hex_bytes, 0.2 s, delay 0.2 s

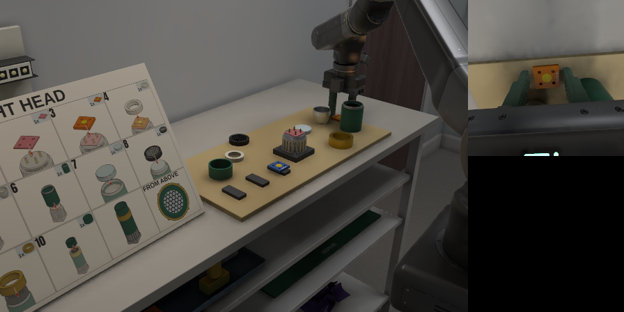R 306 533 1331, 0 100 -1, 72 0 -69, 47. Base. Camera 560, 0 45 89, 100 0 0

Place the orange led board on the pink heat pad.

800800800800800800B88800800800
